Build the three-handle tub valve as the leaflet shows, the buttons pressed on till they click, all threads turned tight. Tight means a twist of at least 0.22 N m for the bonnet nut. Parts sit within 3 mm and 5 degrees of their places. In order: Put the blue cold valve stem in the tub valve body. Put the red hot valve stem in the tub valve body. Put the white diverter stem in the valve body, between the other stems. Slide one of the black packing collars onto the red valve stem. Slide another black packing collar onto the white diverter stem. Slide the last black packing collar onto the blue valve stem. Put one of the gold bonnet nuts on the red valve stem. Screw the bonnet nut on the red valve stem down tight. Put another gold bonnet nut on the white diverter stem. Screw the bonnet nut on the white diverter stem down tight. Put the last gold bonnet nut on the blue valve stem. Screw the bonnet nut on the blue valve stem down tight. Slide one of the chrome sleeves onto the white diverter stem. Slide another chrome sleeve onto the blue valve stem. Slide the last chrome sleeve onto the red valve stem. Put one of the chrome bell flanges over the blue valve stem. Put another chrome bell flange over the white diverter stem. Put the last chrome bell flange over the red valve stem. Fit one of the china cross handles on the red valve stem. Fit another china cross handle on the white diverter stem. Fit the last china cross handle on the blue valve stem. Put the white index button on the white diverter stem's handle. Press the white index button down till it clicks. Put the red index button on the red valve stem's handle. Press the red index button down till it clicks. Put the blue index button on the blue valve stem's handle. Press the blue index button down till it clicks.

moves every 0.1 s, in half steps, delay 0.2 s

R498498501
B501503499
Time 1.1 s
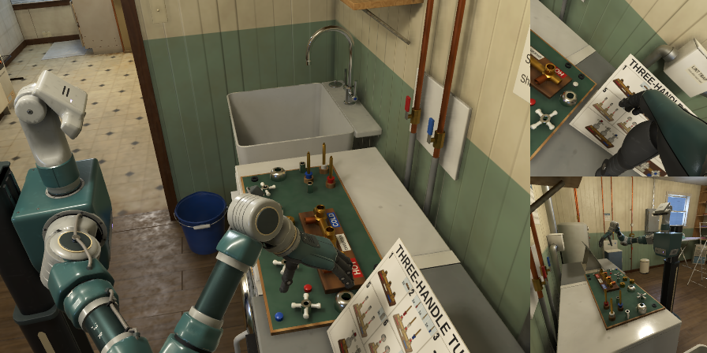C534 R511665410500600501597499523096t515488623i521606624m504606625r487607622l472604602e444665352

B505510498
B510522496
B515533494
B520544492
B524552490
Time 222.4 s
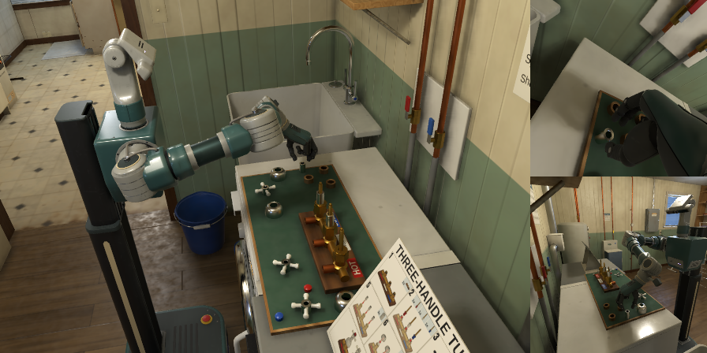C534 R515707596506600499600494492033t515523625i524571626m506571625r490540566l479539560e485639517

hold
R500514502e505524497
R502528502502500500500t500501500i500499500m500498500e509546493
R500538500e511562494
R500536500e507556493
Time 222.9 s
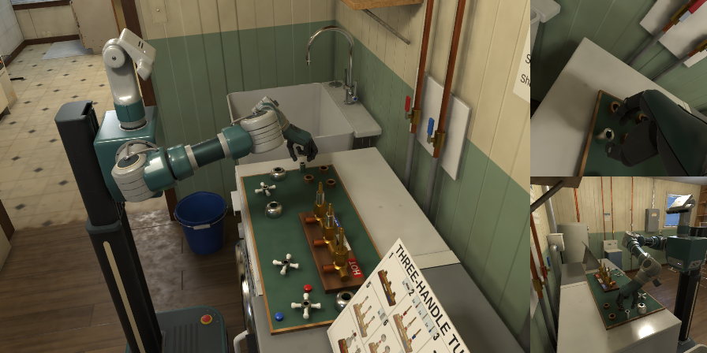C534 R516709596505600499600495492033t515523625i524571626m506571625r490540566l479539560e486640517

R498528500e505546495
R498518500e503532496
R498506502e505516497
hold
hold
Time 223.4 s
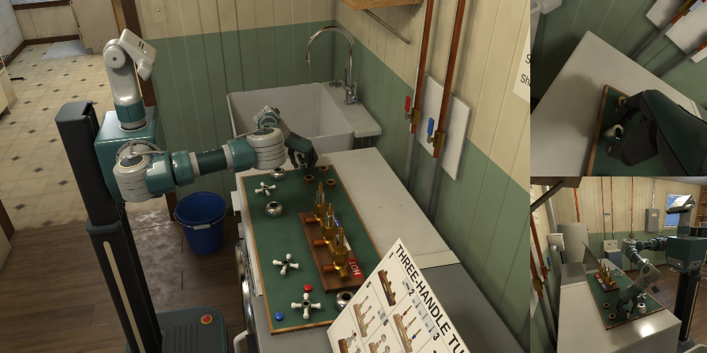C534 R516716596505600500600495492030t515524625i524570626m506569625r490540566l479539560e488652516

Rt500503500i500495500m500497500
Rt500505500i500493500m500495500
R498498500t500505500i500493500m500495500
Rt500505500i500493499m500495500
Rt500505500i500493499m500495500
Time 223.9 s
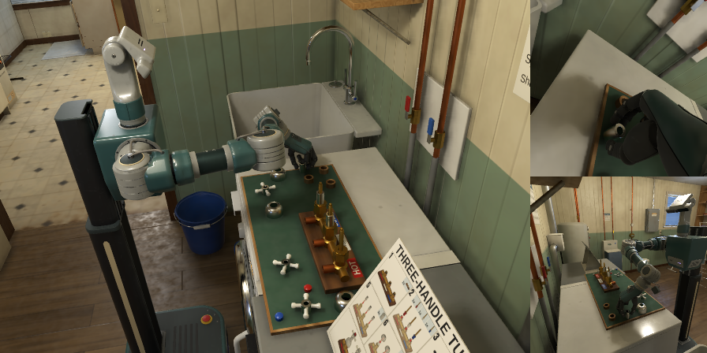C534 R516716597505600500600495492023t515527625i524564626m506566625r490540566l479539560e488653516

Rt500505500i500493500m500495500
Rt500500499i499499500m500495500
Rt501506498i499498499m500499499
Rt501512497i498496498m500497498r500501498l500500498
Rt502516496i499494498m500496498r500500497
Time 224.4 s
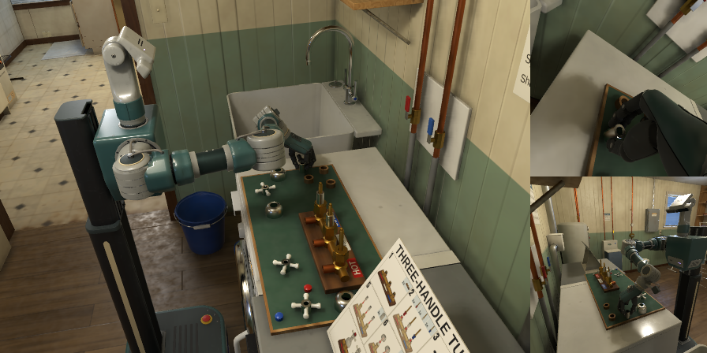C534 R516716596505600500600495492016t515529625i524559626m506560626r490540566l479539560e488653516

R498498500t501512497m500496498l501500497
R498486500r500500497e501506494
R498474498r500500497l501500497e503512490
R500464486
R503458470500502500500r500500497l500500498e506474475
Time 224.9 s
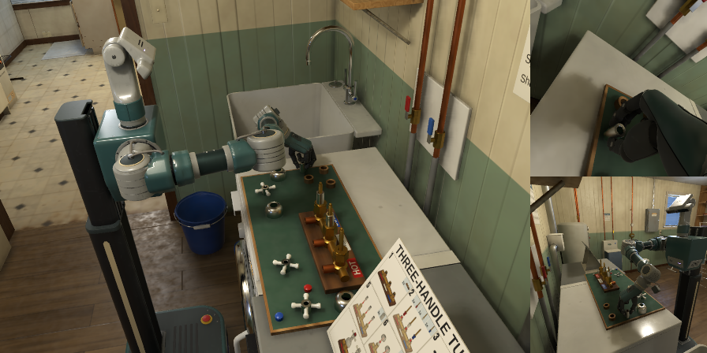C534 R516715596505600500600495492014t515531624i524560626m507561625r490540563l479539557e488653515

R505450452l500500498
R505440438500504500500
R508432422500506500500r500501497l500501498
R509432414
R512434409498504500500
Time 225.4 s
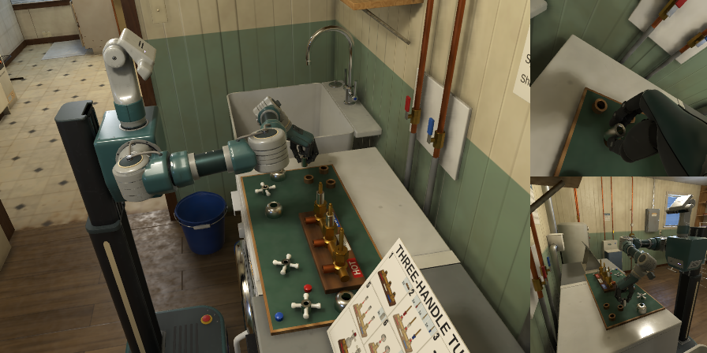C534 R517703586505600500599495490014t515531624i524560626m507561625r490540559l479540553e489647506

R512436407498506500500m499495498r500501499l500501499
R511440405
R511442405500506500500
R511448403r499501499l500501499
R511450401500506502500
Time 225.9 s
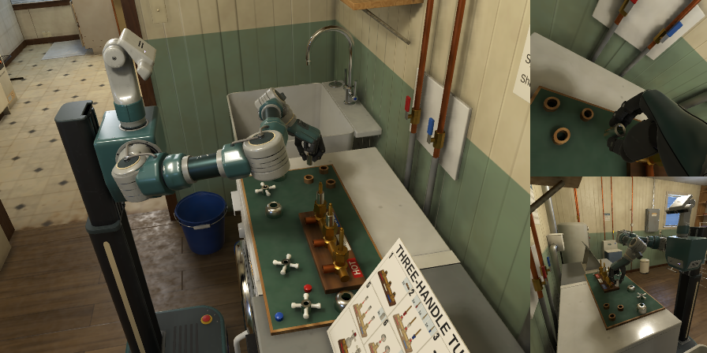C534 R521687562506600500599494486014t515531624i524560626m506561625r490541557l478541552e488638485

R512452399
R512454399498506500500
R512458399
R512462399498506500500
R512464395
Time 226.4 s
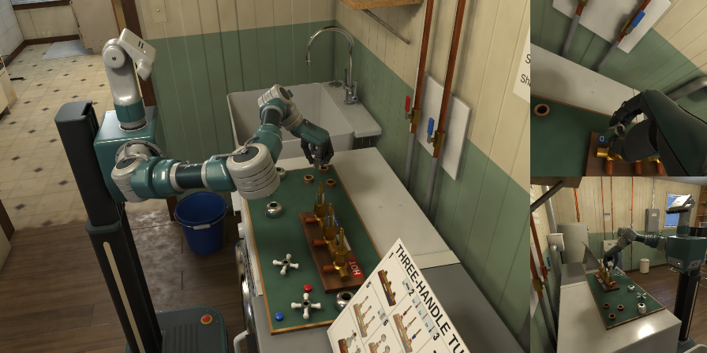C534 R524675537506600499598494481014t515531624i524560626m506561625r490542556l478542551e482634461

R512466395500506500500
R512470393
R512474393500506500500
R512480393
R512484393498506500500
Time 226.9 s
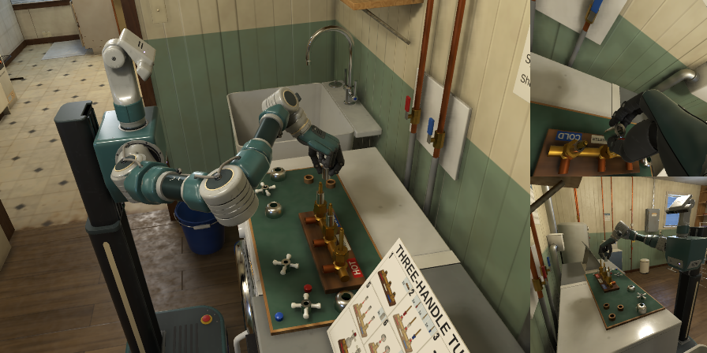C534 R528667510506600499597494477014t515531624i524560626m506561625r490542556l478542551e470634441

R513494391498506500500
R511502390
R510516398500504500500
R510526408500506500500i498493497r500501500
R508534432i498492497
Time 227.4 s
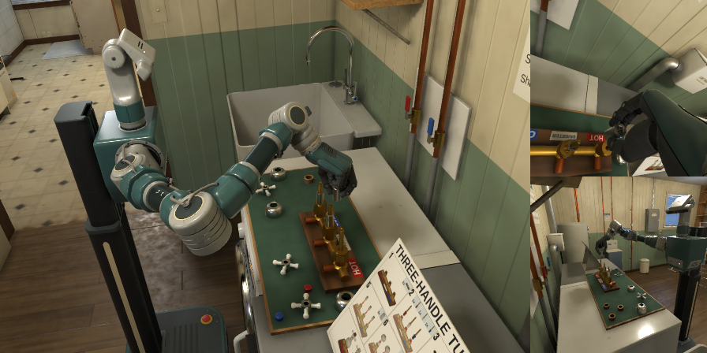C534 R532665482505600499596495473014t515531624i524560626m506561625r490542556l478542551e456640427

R505532454
R499520480498502500500t502512497
R497506493
hold
Rt502513496m500495498
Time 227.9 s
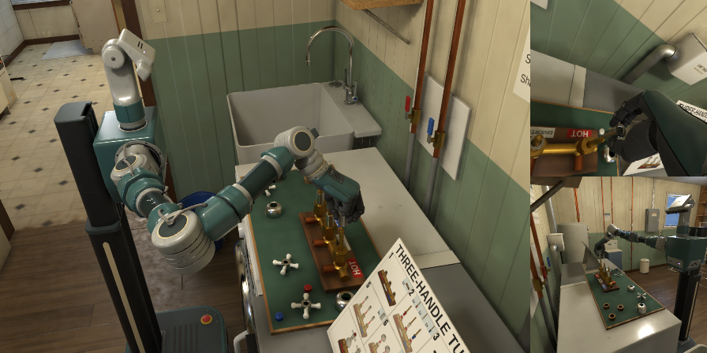C534 R533672468505600498595495470014t515531625i524560625m506561625r490543556l478542551e448645420

hold
hold
Rt502514496i499492497m500494498
R497496506
hold
